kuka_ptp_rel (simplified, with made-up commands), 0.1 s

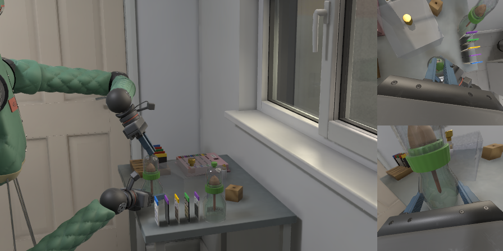R joints -9 21 -21 127 -144 34 -19, 596 -48 37, 73 65 -22, 66 -75 0, 78. L joints 78 30 -88 131 -131 88 79, 598 -50 202, 48 -18 -86, -35 -94 0, 18. Torso joints 709. Base. Camera 312 -1685 709, 24 94 -25, 97 -26 -2

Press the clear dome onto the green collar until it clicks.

R: GRIP(70.0)
L: PTP_REL {A1 -0.21, A2 -0.02, A3 -0.14, A4 -0.14, A5 -0.27, A6 -0.14, A7 -0.04}
L: GRIP(10.4)
